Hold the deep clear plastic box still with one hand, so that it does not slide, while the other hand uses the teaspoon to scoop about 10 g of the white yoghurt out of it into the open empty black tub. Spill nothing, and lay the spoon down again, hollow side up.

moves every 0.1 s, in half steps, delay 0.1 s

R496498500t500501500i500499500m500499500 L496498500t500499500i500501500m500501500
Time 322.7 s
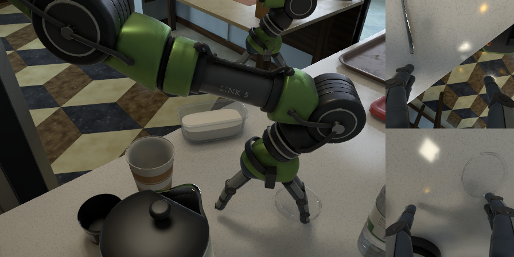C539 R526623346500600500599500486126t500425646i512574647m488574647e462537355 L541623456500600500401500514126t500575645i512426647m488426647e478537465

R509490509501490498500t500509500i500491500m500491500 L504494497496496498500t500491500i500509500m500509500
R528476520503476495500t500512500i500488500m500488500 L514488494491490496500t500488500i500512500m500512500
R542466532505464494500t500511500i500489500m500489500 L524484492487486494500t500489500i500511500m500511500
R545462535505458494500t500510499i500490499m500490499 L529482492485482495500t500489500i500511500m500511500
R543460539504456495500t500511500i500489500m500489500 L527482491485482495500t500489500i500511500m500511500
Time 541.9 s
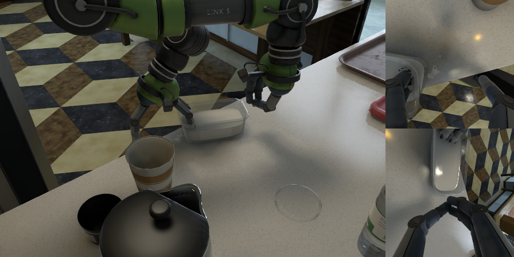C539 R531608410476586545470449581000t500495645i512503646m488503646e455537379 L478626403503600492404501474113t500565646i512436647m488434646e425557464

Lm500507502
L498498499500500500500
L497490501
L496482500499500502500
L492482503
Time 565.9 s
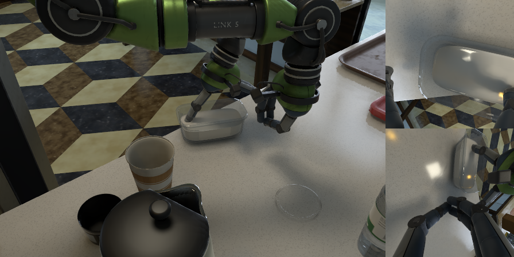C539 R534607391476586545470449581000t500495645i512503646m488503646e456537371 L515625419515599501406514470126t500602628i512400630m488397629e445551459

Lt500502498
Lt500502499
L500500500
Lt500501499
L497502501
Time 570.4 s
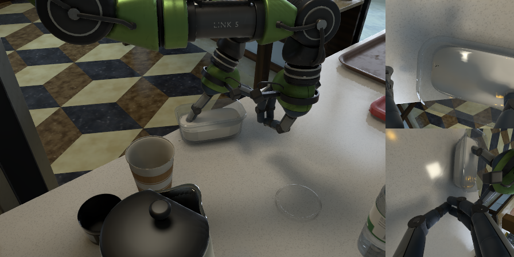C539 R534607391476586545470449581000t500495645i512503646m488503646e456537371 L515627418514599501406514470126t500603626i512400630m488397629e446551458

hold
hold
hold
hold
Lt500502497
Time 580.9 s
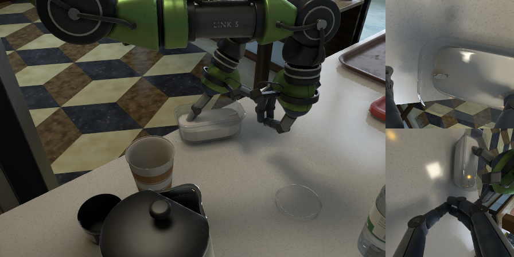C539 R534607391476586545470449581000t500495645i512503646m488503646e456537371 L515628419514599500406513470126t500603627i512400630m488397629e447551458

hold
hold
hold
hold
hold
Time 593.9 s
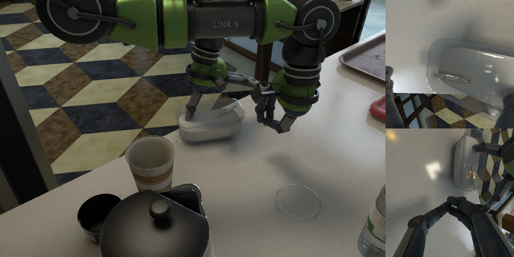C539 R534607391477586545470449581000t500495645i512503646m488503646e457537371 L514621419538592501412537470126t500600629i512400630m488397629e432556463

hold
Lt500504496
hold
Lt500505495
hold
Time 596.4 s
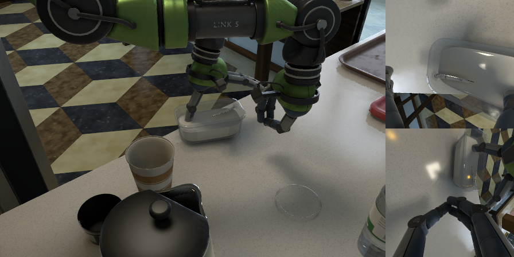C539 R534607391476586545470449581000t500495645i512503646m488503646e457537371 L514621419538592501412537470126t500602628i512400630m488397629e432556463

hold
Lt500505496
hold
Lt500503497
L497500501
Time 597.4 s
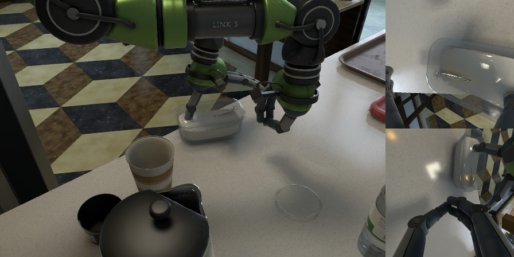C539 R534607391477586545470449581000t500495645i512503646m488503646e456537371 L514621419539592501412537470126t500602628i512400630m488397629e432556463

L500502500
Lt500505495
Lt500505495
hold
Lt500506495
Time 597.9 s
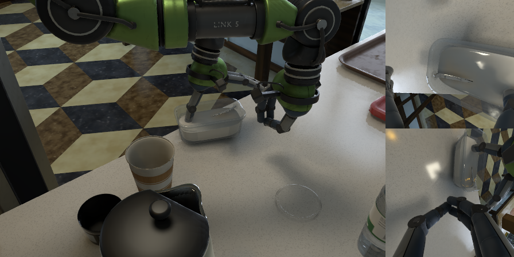C539 R534607391476586545470449581000t500495645i512503646m488503646e457537371 L514621419538592501412537470126t500601628i512400630m488397629e432556463

L499500502
Lt500505495
L498500499
L498502499t500499500
Lt500500499
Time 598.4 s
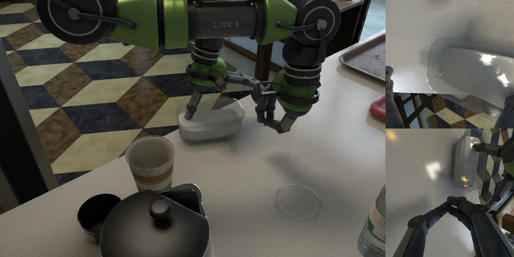C539 R534607391476586545470449581000t500495645i512503646m488503646e456537371 L514622419539592501412538470126t500606624i512400630m488397629e432556463

Lt500501499
hold
L502502501t500503497
L499500502
hold
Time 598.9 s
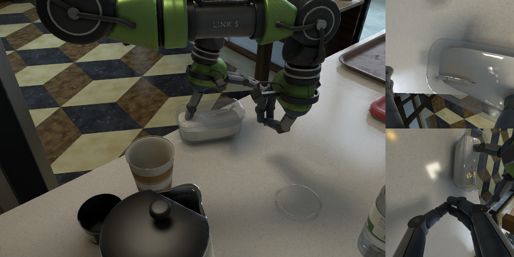C539 R534607391476586545470449581000t500495645i512503646m488503646e457537371 L515622419539592501412537470126t500604626i512400630m488397629e432556463

hold
hold
L500502500
Lt500502498
hold
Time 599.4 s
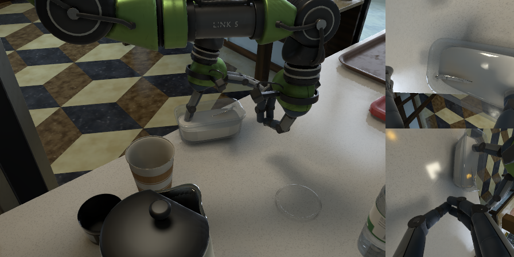C539 R534607391476586545470449581000t500495645i512503646m488503646e456537371 L514621419539592501412537470126t500603626i512400630m488397629e432556463

hold
hold
Lt500501499
hold
hold
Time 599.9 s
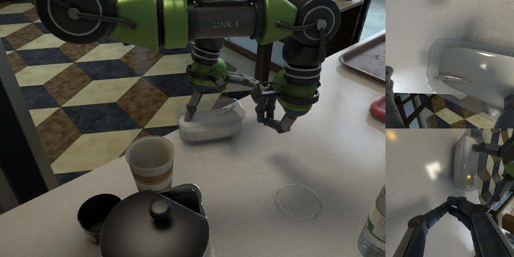C539 R534607391476586545470449581000t500495645i512503646m488503646e457537371 L514622419539592501412537470126t500604626i512400630m488397629e432556463

Lt500500499
hold
Lt500500499
hold
Lt500504497
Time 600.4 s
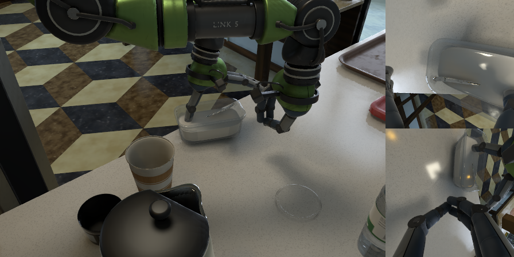C539 R534607391476586545470449581000t500495645i512503646m488503646e457537371 L514621418538592501412537470126t500601629i512400630m488397629e432556463

L501502503t500505496
L499500502t500505496
L497500501
hold
Lt500499500
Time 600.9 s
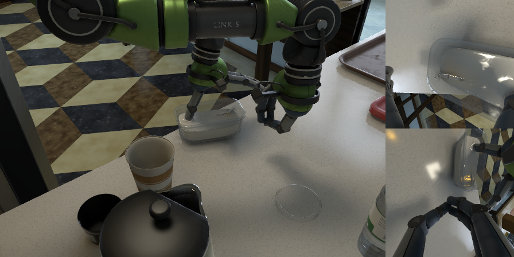C539 R534607391476586545470449581000t500495645i512503646m488503646e457537371 L515622419539592501412538470126t500606624i512400630m488397629e432556463

Lt500498501
L500502500
Lt500500499
L502502501
Lt500502498
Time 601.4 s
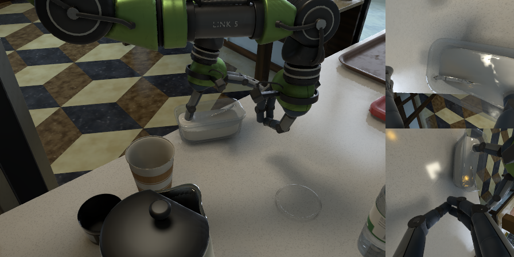C539 R534607391477586545470449581000t500495645i512503646m488503646e457537371 L514621418539592501412537470126t500601628i512400630m488397629e432556463

Lt500504496
hold
Lt500505496
hold
Lt500505496
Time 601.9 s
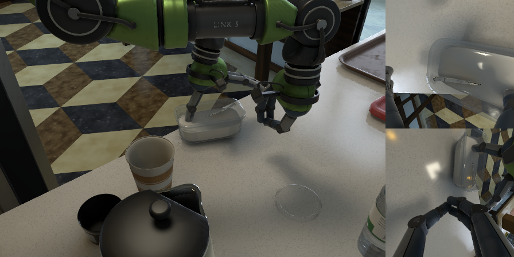C539 R534607391476586545470449581000t500495645i512503646m488503646e457537371 L515621419538592501412537470126t500601628i512400630m488397629e432556463

hold
Lt500500499
Lt500498501
hold
L499502502t500499500
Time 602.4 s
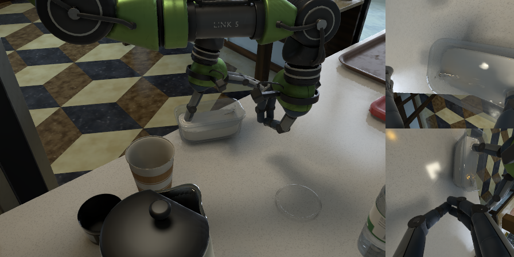C539 R534607391476586545470449581000t500495645i512503646m488503646e456537371 L514622419539592501412538470126t500604625i512400630m488397629e432556463

hold
L502502501
Lt500503497
Lt500504496
hold
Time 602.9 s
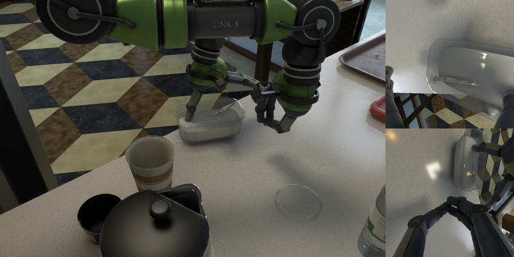C539 R534607391476586545470449581000t500495645i512503646m488503646e457537371 L514621419538592501412537470126t500600629i512400630m488397629e432556463

L499500502t500505496
Lt500505495
hold
hold
hold
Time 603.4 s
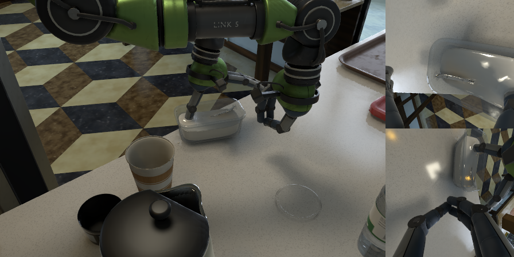C539 R534607391476586545470449581000t500495645i512503646m488503646e457537371 L515621419539592501412537470126t500603627i512400630m488397629e432556463

hold
L500502500t500505495
hold
hold
Lt500505495
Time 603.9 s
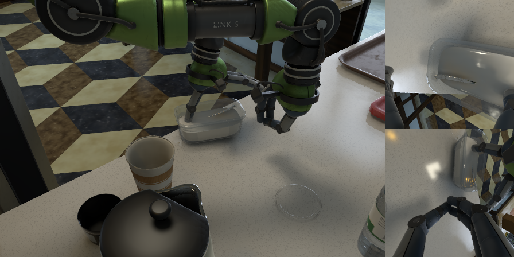C539 R534607391476586545470449581000t500495645i512503646m488503646e457537371 L514621419539592501412537470126t500602627i512400630m488397629e432556463

hold
Lt500505495
hold
hold
hold
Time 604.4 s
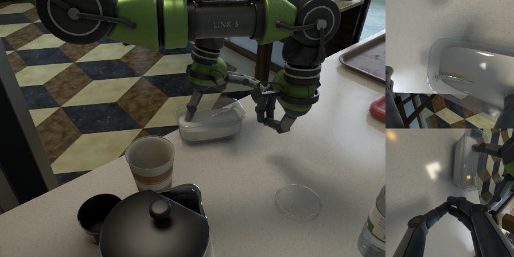C539 R534607391476586545470449581000t500495645i512503646m488503646e457537371 L515621419539592501412537470126t500603626i512400630m488397629e432556463

hold
hold
hold
hold
hold
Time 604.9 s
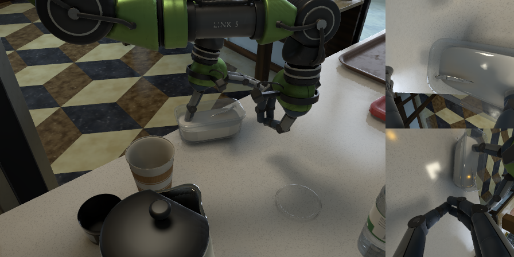C539 R534607391476586545470449581000t500495645i512503646m488503646e456537371 L515621419539592501412538470126t500604626i512400630m488397629e432556463

hold
hold
hold
Lt500503497
hold
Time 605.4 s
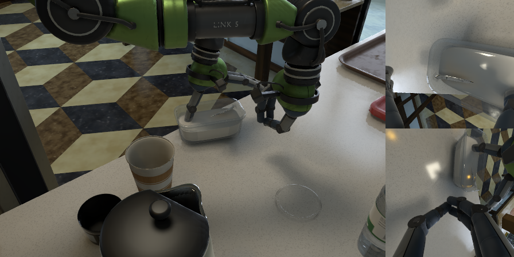C539 R534607391476586545470449581000t500495645i512503646m488503646e456537371 L515621419539592501412538470126t500604626i512400630m488397629e432556463

hold
hold
hold
Lt500502498
L497502501
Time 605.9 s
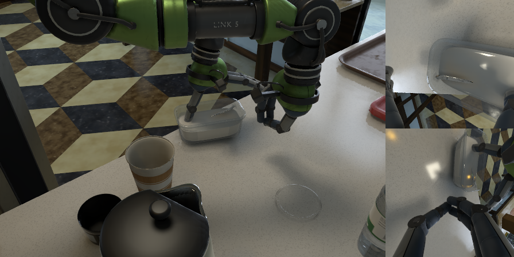C539 R534607391476586545470449581000t500495645i512503646m488503646e456537371 L515621419539592501412538470126t500604626i512400630m488397629e432556463

hold
Lt500501499
hold
Lt500500499
hold
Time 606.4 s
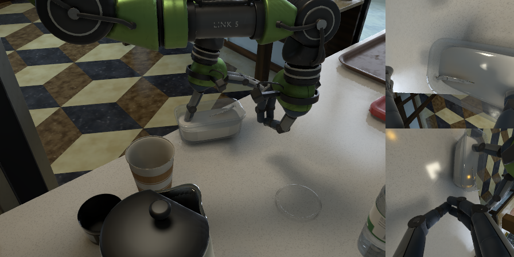C539 R534607391476586545470449581000t500495645i512503646m488503646e456537371 L515622419539592501412538470126t500605625i512400630m488397629e432556463

Lt500500499
hold
hold
L502502501t500505496
Lt500505495
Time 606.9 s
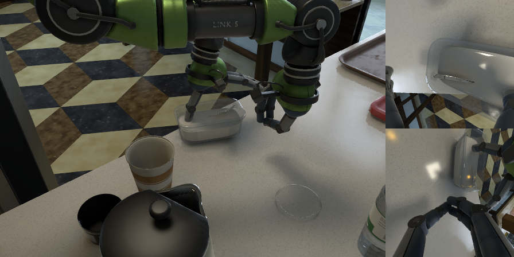C539 R534607391477586545470449581000t500495645i512503646m488503646e457537371 L514621419538592501412537470126t500600629i512400630m488397629e432556463

Lt500505495
hold
hold
L499500502
Lt500505496
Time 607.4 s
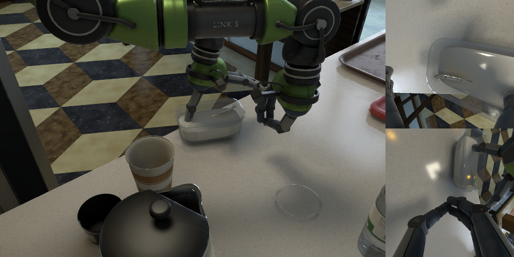C539 R534607391476586545470449581000t500495645i512503646m488503646e457537371 L514621419539592501412537470126t500602627i512400630m488397629e432556463

Lt500505495
hold
L498500499t500501499
L498502499t500501498
L500502500t500501498
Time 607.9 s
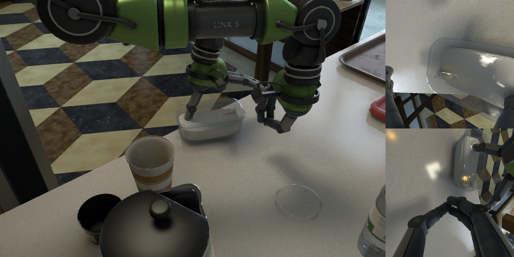C539 R534607391476586545470449581000t500495645i512503646m488503646e457537371 L514621419539592501412537470126t500604625i512400630m488397629e432556463

Lt500501499
hold
hold
hold
L497500501t500500499
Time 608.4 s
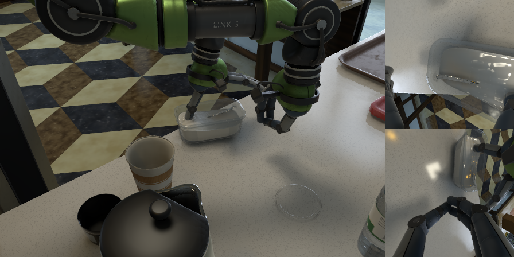C539 R534607391476586545470449581000t500495645i512503646m488503646e457537371 L515622419539592501412537470126t500605625i512400630m488397629e432556463

hold
Lt500499500
Lt500502498
hold
Lt500504496
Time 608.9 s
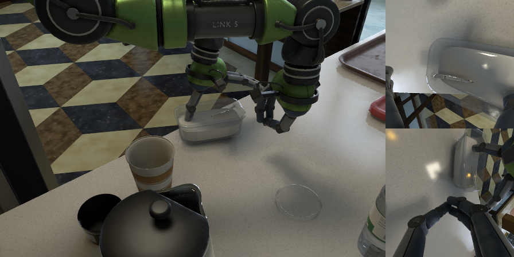C539 R534607391477586545470449581000t500495645i512503646m488503646e456537371 L514621419539592501412537470126t500601628i512400630m488397629e432556463

L500500500
Lt500503497
hold
Lt500504496
Lt500504496
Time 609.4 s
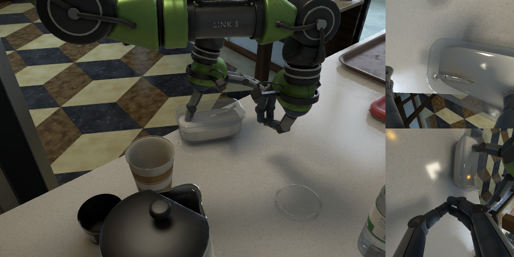C539 R534607391476586545470449581000t500495645i512503646m488503646e457537371 L514621419539592501412537470126t500602627i512400630m488397629e432556463

hold
hold
L497502501t500504496
hold
hold
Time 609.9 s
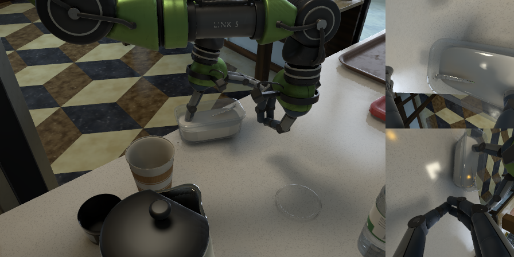C539 R534607391476586545470449581000t500495645i512503646m488503646e457537371 L515621419539592501412538470126t500603627i512400630m488397629e432556463

Lt500504496
hold
hold
Lt500504496
hold
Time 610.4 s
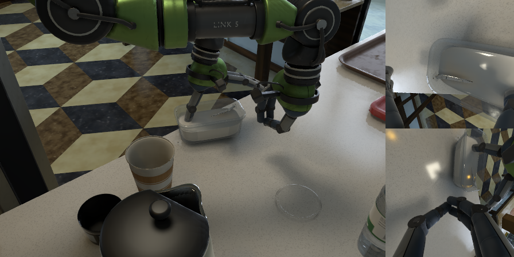C539 R534607391476586545470449581000t500495645i512503646m488503646e456537371 L514621419539592501412537470126t500603626i512400630m488397629e432556463

hold
hold
Lt500503497
hold
hold
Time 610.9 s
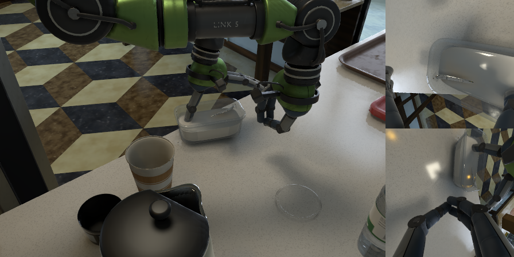C539 R534607391476586545470449581000t500495645i512503646m488503646e456537371 L515621419539592501412538470126t500604626i512400630m488397629e432556463

Lt500502498
hold
L498498499500502496500t500501499
L497498496501504494500
L495496496501506489500t500500499
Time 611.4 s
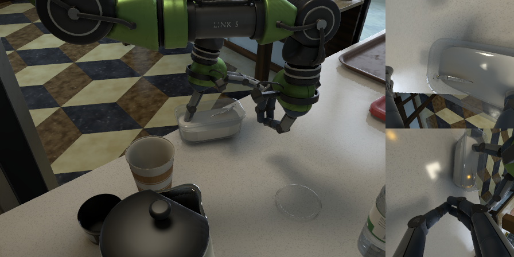C539 R534607391476586545470449581000t500495645i512503646m488503646e456537371 L515621419539592501412538470126t500605625i512400630m488397629e431556463

L495496496502506487500t500499500
L495498496502506487500
L499502493502508487500
L498500495503508486500
L498500495501508485500
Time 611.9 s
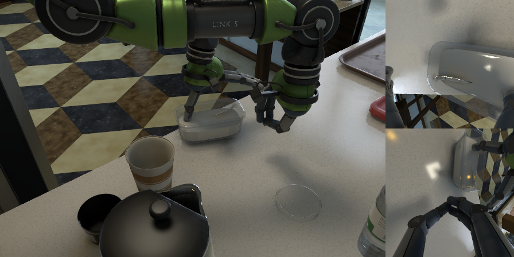C539 R534607391477586545470449581000t500495645i512503646m488503646e457537371 L514620417544590499413543475126t500601628i512400630m488397629e429557464

L495498496502506483500t500504496
L495500496502506483500
L495500496502506483500t500505496
L496500494502508483500
L495502496503506486500t500504496
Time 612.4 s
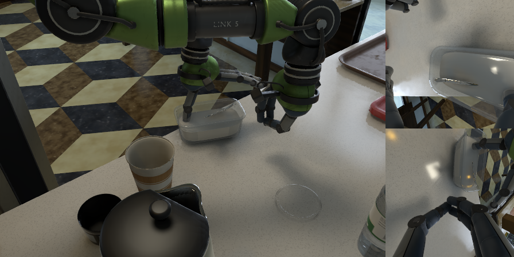C539 R534607391476586545470449581000t500495645i512503646m488503646e457537371 L513618416551586496415549479126t500602627i512400630m488397629e426557466

L495504497
Lt500501499
L497504501
Lt500502498
L497502501t500500499
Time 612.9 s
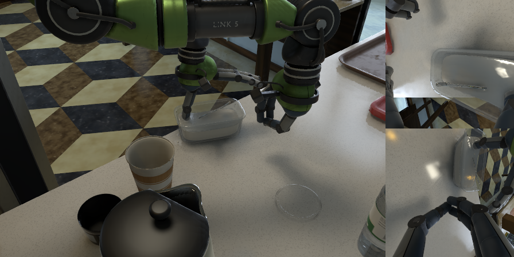C539 R534607391476586545470449581000t500495645i512503646m488503646e457537371 L513618415554584495417552482126t500605625i512400630m488397629e424558466

hold
Lt500500499
hold
Lt500504497
Lt500505496
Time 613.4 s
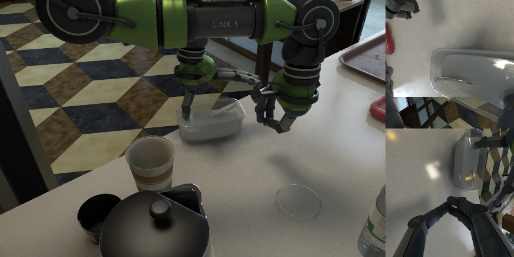C539 R534607391477586545470449581000t500495645i512503646m488503646e457537371 L513617415554584495417552482126t500600629i512400630m488397629e424558467

Lt500505496
hold
hold
Lt500500499
Lt500499500
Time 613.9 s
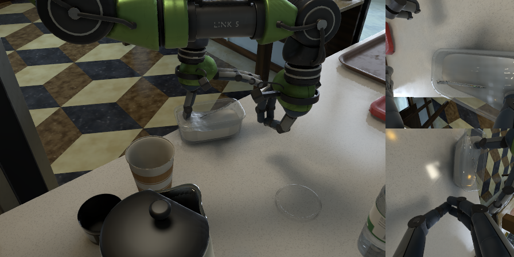C539 R534607391476586545470449581000t500495645i512503646m488503646e457537371 L513618415554584495417553482126t500606625i512400630m488397629e424558467

Lt500499500
Lt500500499
hold
hold
Lt500504496
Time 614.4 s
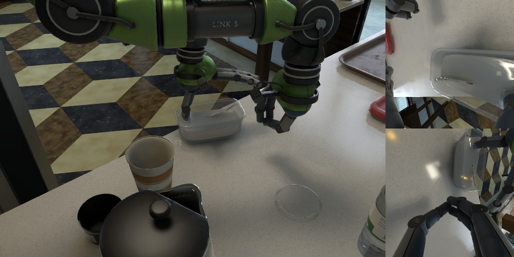C539 R534607391477586545470449581000t500495645i512503646m488503646e457537371 L512617415554584495417552482126t500601628i512400630m488397629e424558467

hold
Lt500506495
Lt500506495
Lt500505495
hold
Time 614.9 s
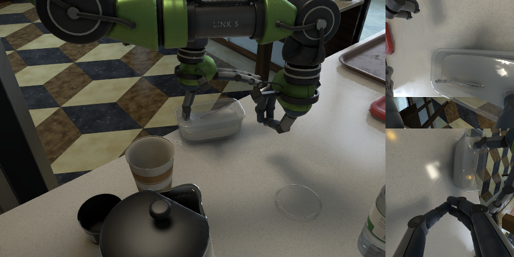C539 R534607391476586545470449581000t500495645i512503646m488503646e457537371 L513618415554584495417553482126t500603626i512400630m488397629e424558467

hold
hold
hold
hold
Lt500505495
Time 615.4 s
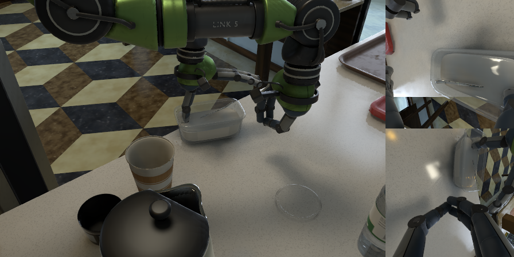C539 R534607391477586545470449581000t500495645i512503646m488503646e457537371 L513617415554584495417553482126t500602627i512400630m488397629e424558467

hold
hold
hold
hold
hold
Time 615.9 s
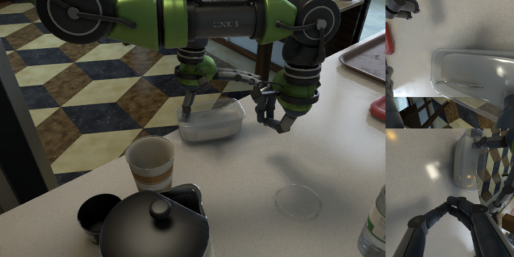C539 R534607391476586545470449581000t500495645i512503646m488503646e457537371 L513618415554584495417553482126t500603627i512400630m488397629e424558467

hold
hold
hold
Lt500505495
hold
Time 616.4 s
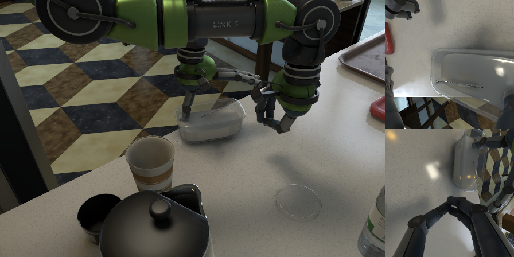C539 R534607391476586545470449581000t500495645i512503646m488503646e457537371 L513618415554584495417553482126t500603627i512400630m488397629e424558467

hold
Lt500504496
hold
hold
Lt500503497
